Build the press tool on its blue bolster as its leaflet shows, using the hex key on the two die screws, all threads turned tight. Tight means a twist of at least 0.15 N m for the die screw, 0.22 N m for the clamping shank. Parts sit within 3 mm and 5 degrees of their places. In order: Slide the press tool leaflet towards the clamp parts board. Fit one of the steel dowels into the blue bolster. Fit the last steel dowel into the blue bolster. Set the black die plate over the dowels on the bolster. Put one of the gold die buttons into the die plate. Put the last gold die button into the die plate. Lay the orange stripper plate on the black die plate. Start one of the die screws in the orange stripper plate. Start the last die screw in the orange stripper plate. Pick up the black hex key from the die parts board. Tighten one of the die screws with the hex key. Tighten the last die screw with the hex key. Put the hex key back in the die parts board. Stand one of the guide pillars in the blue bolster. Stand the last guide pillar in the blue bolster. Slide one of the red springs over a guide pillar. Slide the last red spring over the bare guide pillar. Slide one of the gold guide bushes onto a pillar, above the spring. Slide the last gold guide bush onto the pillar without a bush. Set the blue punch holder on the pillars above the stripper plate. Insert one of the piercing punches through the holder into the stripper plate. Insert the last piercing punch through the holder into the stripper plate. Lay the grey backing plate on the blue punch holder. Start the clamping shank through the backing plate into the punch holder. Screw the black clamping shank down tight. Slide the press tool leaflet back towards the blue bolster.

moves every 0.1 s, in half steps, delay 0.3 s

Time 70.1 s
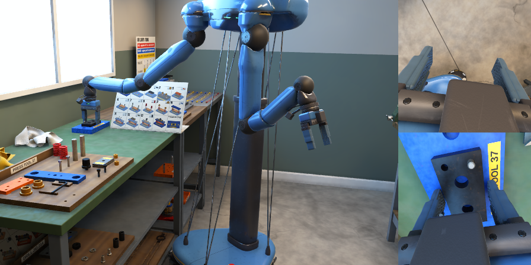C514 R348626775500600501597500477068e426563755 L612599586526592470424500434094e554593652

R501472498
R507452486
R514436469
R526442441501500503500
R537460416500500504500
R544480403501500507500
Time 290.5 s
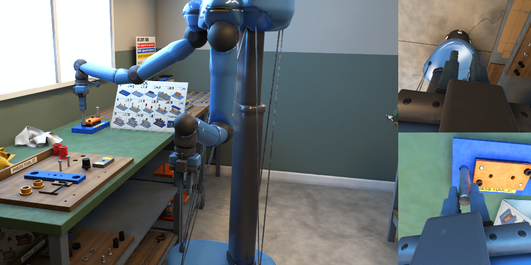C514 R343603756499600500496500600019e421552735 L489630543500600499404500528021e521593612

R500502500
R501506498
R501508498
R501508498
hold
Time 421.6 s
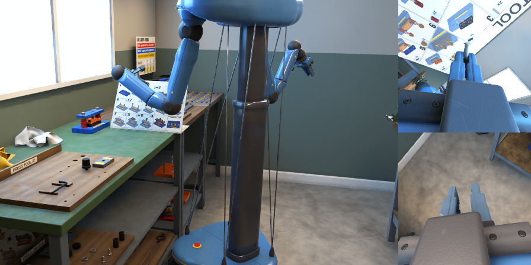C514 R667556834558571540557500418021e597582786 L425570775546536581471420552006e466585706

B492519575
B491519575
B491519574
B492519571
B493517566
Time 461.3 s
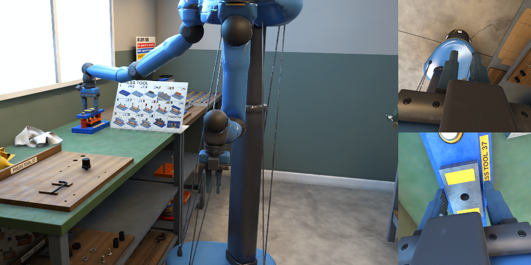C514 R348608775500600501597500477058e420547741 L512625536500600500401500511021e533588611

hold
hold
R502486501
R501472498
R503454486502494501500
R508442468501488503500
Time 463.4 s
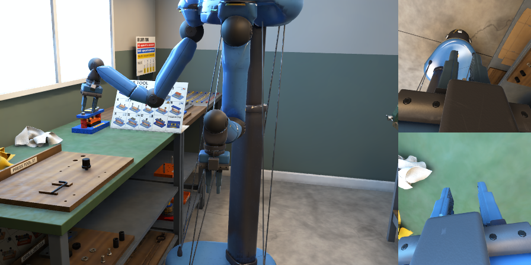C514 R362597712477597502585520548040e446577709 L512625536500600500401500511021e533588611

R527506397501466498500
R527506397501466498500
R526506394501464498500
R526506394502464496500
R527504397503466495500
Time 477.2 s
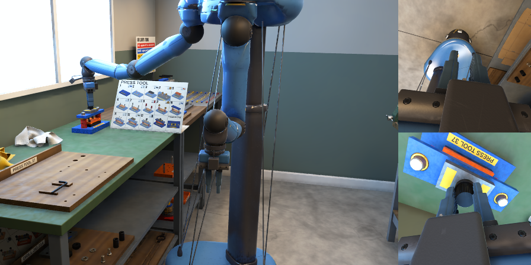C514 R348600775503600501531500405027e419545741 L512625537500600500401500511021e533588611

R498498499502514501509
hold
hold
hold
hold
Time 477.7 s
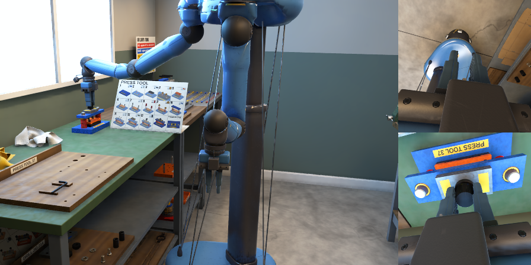C514 R348600775503600499477500403027e419545741 L512625537500600500401500511021e533588611

R502500501500492500500
R502500501500456500500
R502500501500418500500
R500500500500402500500
R500498500500398500500
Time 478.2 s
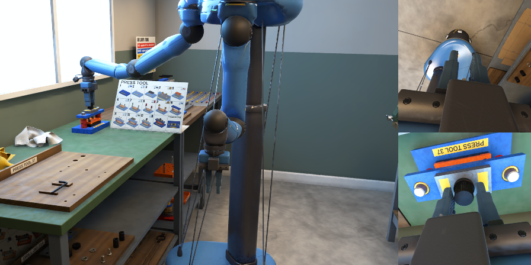C514 R348600775503600500479500402036e419545741 L512625536500600500401500511021e533588611

R500498500500398500500
R500500500500398500500
R500500500500396500500
R500500500500396500500
R500500500501398498500
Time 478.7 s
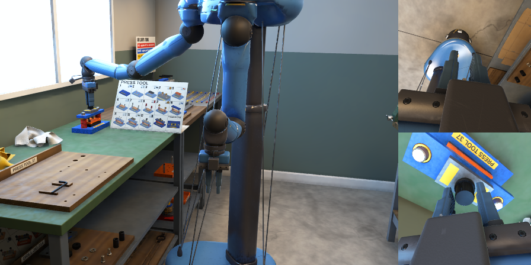C514 R348600775502600502563500422036e420546740 L512625536500600500401500511021e533588611

R500498500501398498500
R500498500498398499500
R500500500498398499500
R502500501500398500500
R502500501500396500500
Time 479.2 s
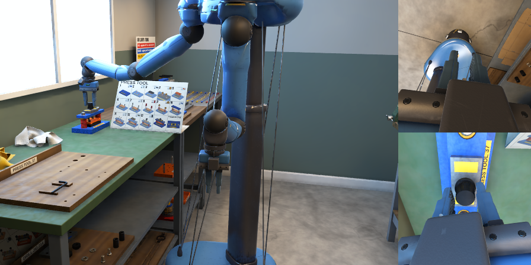C514 R348600775500600503600500509036e420548740 L512625537500600500401500511021e533588611

R500500500500398500500
R498498499500398500500
R500498500500398500500
R500498500500398500500
R501500498500396500500
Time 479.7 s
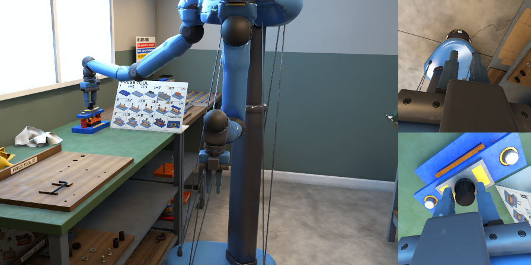C514 R348600775498600501549500587036e421549740 L512625537500600500401500511021e533588611

R501500498500396500500
R500500500500398500500
R500500500500398500500
R502500501500398500500
R502498501500398500500
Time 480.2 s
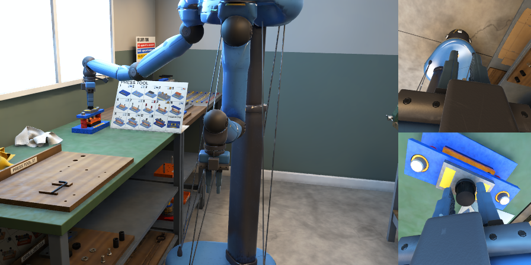C514 R348600775498600499454500589036e421548741 L512625537500600500401500511021e533588611

R500498500500398500500
R500498500500398500500
R500500500500398500500
R501500498500398500500
R500498500500398500500
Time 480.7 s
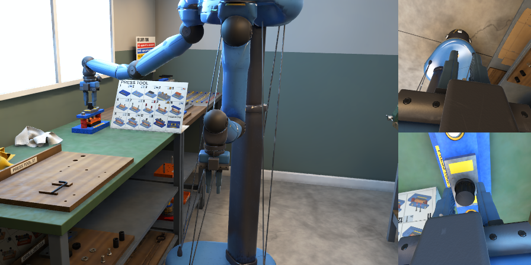C514 R348600775500600497401500512036e420546742 L512625537500600500401500511021e533588611

R500498500500404500500
R500500500499440502500
hold
R502500501500498500500
R502498501500500500464
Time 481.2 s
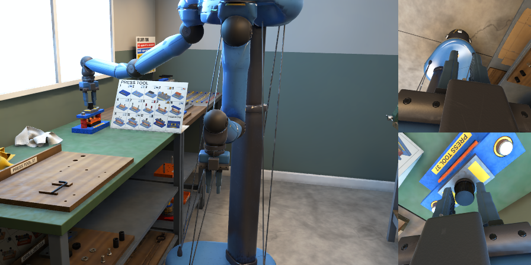C514 R348600775503600498433501426036e419544742 L512625537500600500401500511021e533588611

hold
R500500500
hold
hold
hold
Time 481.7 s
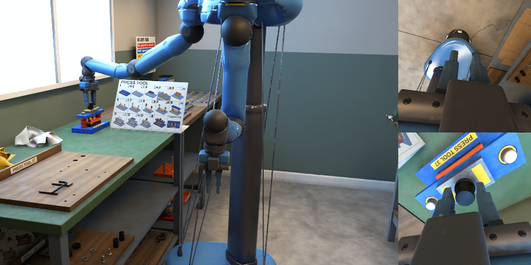C514 R348600775502600498440500420033e419545742 L512625537500600500401500511021e533588611

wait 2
R500500500500546500500
R500500500500592500500
R500500500500608500500
R500500500500608500500
R500500500500608500500
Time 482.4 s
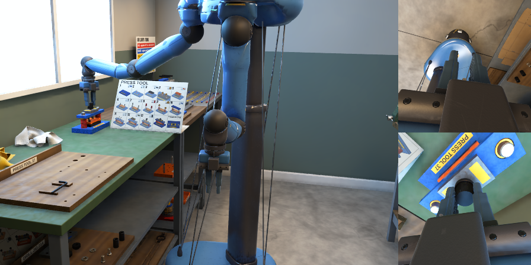C514 R348600775502600498422500437027e419545742 L512625537500600500401500511021e533588611

R500500500500610500500
R500500500500608500500
R500500500500608500500
R500500500500610500500
R500500500500608500500
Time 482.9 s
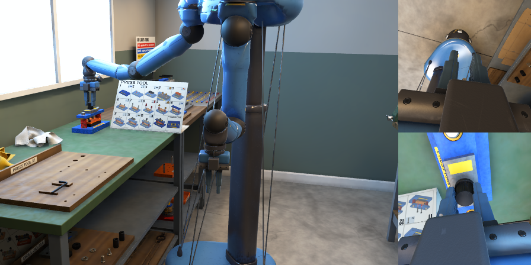C514 R348600775499600498406500534027e420547742 L512625537500600500401500511021e533588611

R500500500500608500500
R500500500500608500500
R500500500500610500500
R500500500500610500500
R500500500500608500500
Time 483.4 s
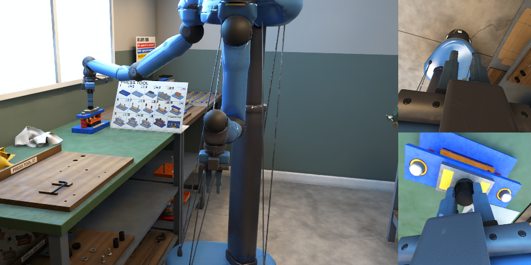C514 R348600775497600500481500598027e421548741 L512625537500600500401500511021e533588611

R500500500500608500500
R500500500500608500500
R501500498500608500500
R501500498500610500500
R500500500500608500500
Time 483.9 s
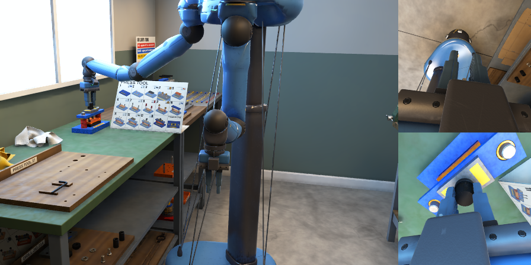C514 R348600775498600502575500566027e421549740 L512625537500600500401500511021e533588611

R500500500500608500500
R500500500500610500500
R500500500500608500500
R501500498500608500500
R501500498500610500500
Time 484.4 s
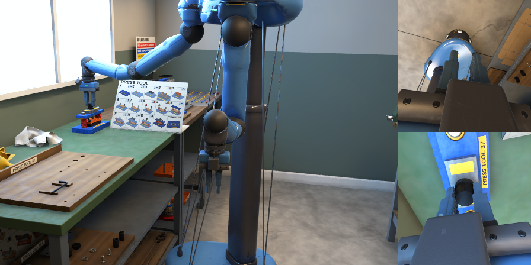C514 R348600775501600503595500469027e420547740 L512625537500600500401500511021e533588611

R500500500500608500500
R500500500500608500500
R500500500502604501500
R498500499500570500500
R498500499500534500510
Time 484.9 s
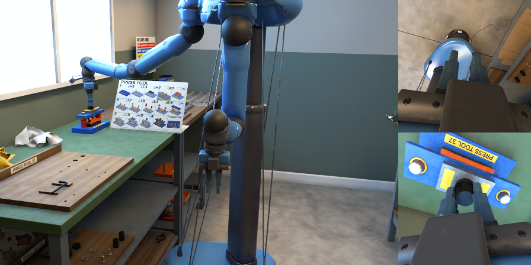C514 R348600775503600500523500403027e419545741 L512625537500600500401500511021e533588611

R500500500502514501509
hold
R500500500500500500500
hold
hold
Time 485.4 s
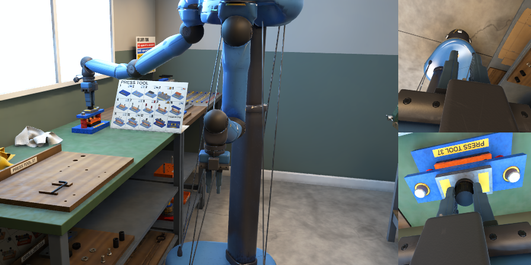C514 R348600775502600499477500403029e419545741 L512625537500600500401500511021e533588611

R500498500500492500500
R500498500500456500500
R500500500500418500500
R500500500500402500500
R500500500500398500500
R500500500500398500500
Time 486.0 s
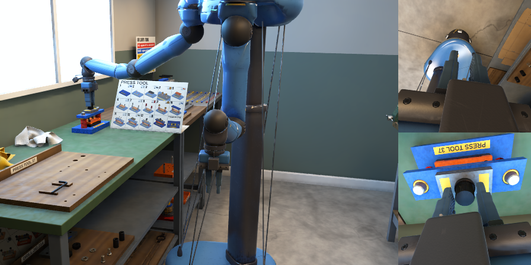C514 R348600775503600500492500400036e419545741 L512625537500600500401500511021e533588611

R500500500500398500500
R502498501500396500500
R502498501500396500500
R500500500500398500500
R500500500500398500500
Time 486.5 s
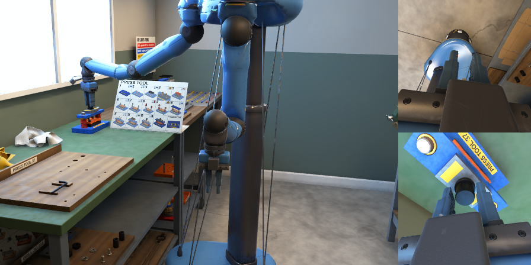C514 R348600775502600502577500436036e419546740 L512625537500600500401500511021e533588611

R500500500500398500500
R500500500500398500500
R500500500500398500500
R500498500500398500500
R500498500500398500500
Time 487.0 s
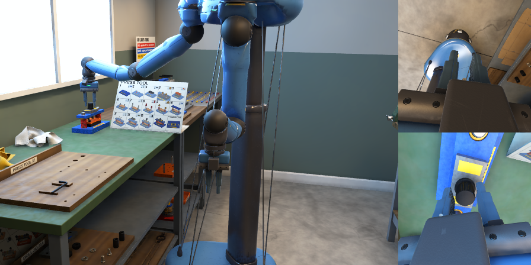C514 R348600775499600503596500528036e421548740 L512625537500600500401500511021e533588611

R500500500500398500500
R501500498500398500500
R501498498500398500500
R500498500500398500500
R500500500500398500500
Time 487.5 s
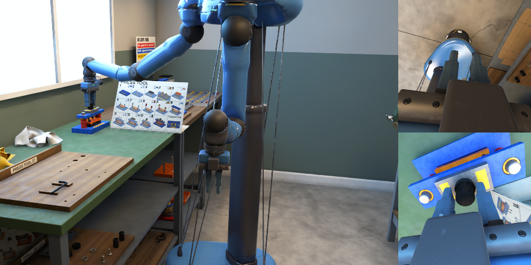C514 R348600775497600501531500595036e421549740 L512625537500600500401500511021e533588611

R500500500500398500500
R500500500500398500500
R500498500502396501500
R502500501502398501500
R503500499500398500500
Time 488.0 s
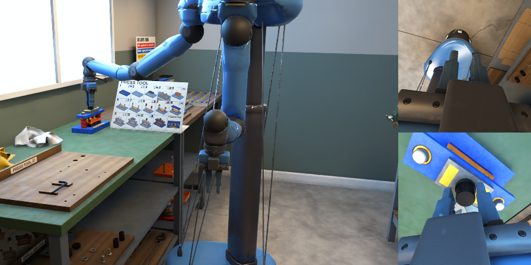C514 R348600775498600498438500579036e421548741 L512625537500600500401500511021e533588611

R500498500500398500500
R500498500500396500500
R500500500500398500500
R500500500500398500500
R500498500500406500500
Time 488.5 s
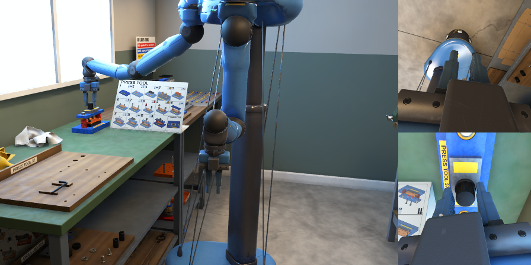C514 R348600775500600497400500493036e420546742 L512625537500600500401500511021e533588611

R500500500500440500500
hold
hold
R502498501500500500464
hold
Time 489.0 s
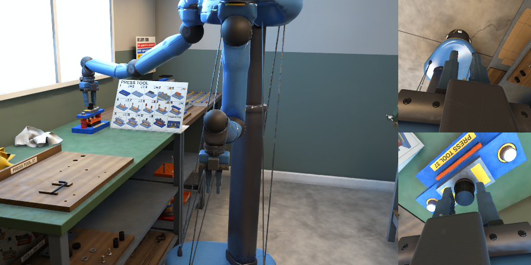C514 R348600775502600498439500421036e419544742 L512625537500600500401500511021e533588611

hold
hold
hold
hold
hold
hold
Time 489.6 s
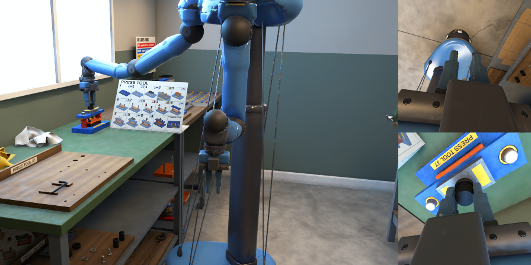C514 R348600775502600498440500420027e419545742 L512625537500600500401500511021e533588611

R500500500500546500500
R501500498500592500500
R501500498500608500500
R500500500500608500500
R500500500500608500500
R500500500500608500500
R500500500500610500500
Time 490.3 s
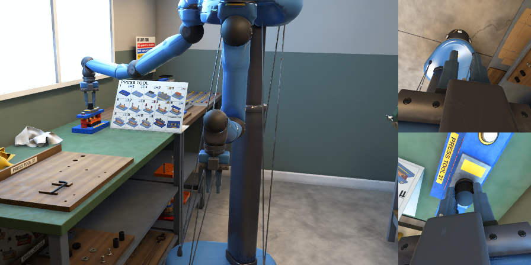C514 R348600775501600497404500473027e420545742 L512625537500600500401500511021e533588611

R500500500500608500500
R500500500500608500500
R500500500500610500500
R500500500500608500500
R500500500500608500500
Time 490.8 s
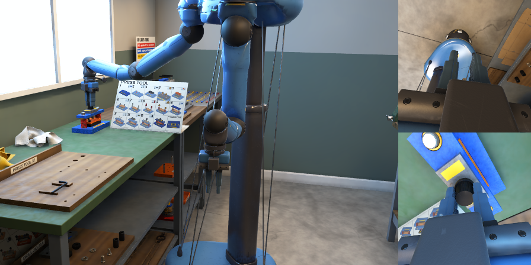C514 R348600775498600498427500569027e421547741 L512625537500600500401500511021e533588611

R500500500500610500500
R500500500500610500500
R500500500500608500500
R500500500500608500500
R500500500500610500500
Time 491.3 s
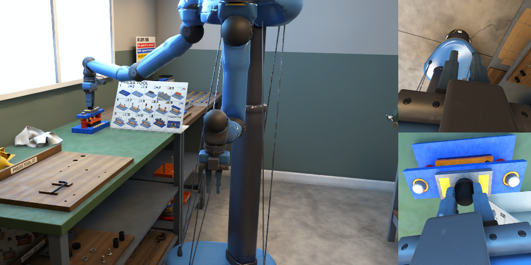C514 R348600775497600501523500597027e422549741 L512625537500600500401500511021e533588611

R500500500500608500500
R500500500500608500500
R500500500500608500500
R500500500500610500500
R500500500500610500500
